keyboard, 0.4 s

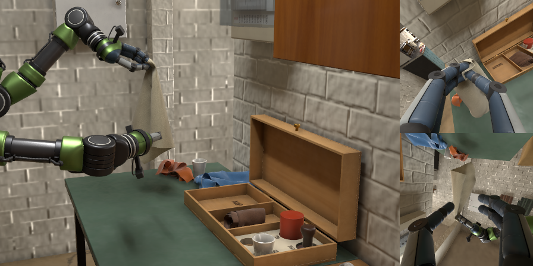R -162 332 1345, -2 18 98, -96 26 -7, 43, tips 0 -31 145, 12 29 146, -12 30 147. L -165 158 1598, 89 41 21, -2 49 -87, 0, tips 0 4 145, 12 -3 147, -12 -5 147. Base. Camera 586, 0 23 97, 100 0 0

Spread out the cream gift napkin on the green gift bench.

L> d2 f5 w4 i14 e7 j1
